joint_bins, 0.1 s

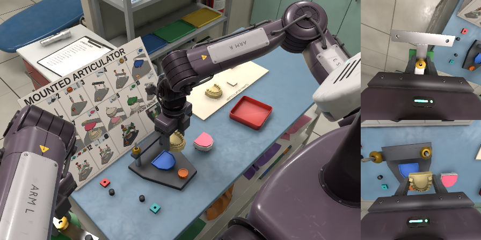R joints 117 8 -114 88 -71 27 154, 487 4 95, 1 0 -100, 27 -96 0, 59. L joints 0 131 9 119 -74 39 155, 378 372 195, 0 0 -100, 44 -90 0, 26. Torso joints 695. Base. Camera 6 354 791, 55 -43 -72, -60 -80 1

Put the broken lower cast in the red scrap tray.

133 141 125 137 127 128 122 113 128 128 128 128 128 128 127 0 127 128 128 128
